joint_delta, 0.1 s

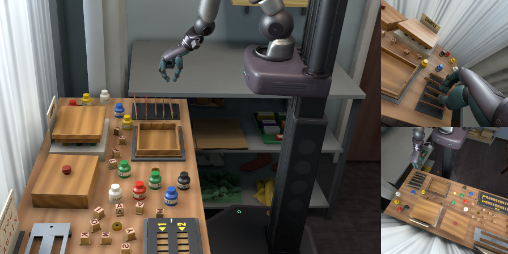R joints 11 33 -12 136 -38 -30 21, 416 -84 973, 0 0 -100, 100 0 0, 11, tips 15 34 125, 24 59 126, 6 60 126, -10 40 66, -21 39 60. Torso joints 811. Base. Camera 336 1542 1693, 0 -87 -50, -100 -3 5

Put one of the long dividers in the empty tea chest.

R500499499502501498499500t500500500i500500500m500501500r500501500l500500500 B520476540
